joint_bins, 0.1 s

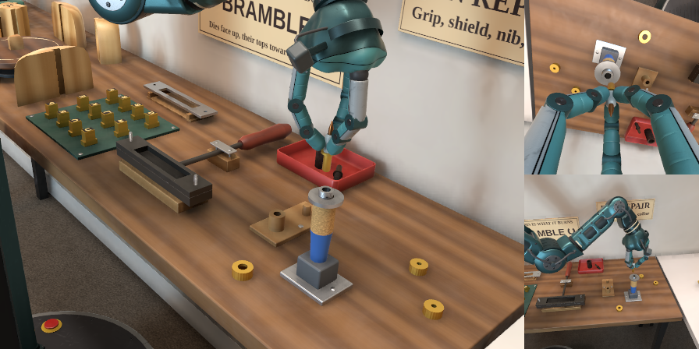R joints 9 30 89 -25 -88 -145, 564 -122 210, -1 0 -100, -64 77 1, 7, tips 0 -12 152, 9 5 153, -11 6 153. Torso joints 771. Base. Camera 622 -767 507, -18 86 -48, 97 23 5

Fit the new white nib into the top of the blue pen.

128 128 124 128 132 130 0 128 129 127 128 128 128 129 128 127 128 128 128 128
